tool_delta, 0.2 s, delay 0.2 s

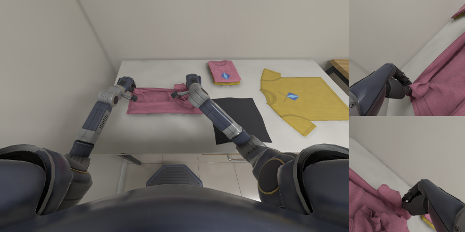R 87 511 500, 4 89 46, -6 -46 89, 0, tips 15 40 125, 22 52 126, 2 47 126, -13 47 122, -28 49 109. L -259 551 522, 1 89 46, -20 45 -87, 0, tips 15 -39 125, 20 -54 126, 4 -52 126, -12 -47 122, -28 -49 110. Base. Head 0 60. Camera 1410, 0 87 50, 100 0 0

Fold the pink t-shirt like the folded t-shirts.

R501462503486499495500t504536481i497477489m502491494r500501500l500500500 L503519504515497500501t505463480i499522490m501511494r500499500l500500500 E500499
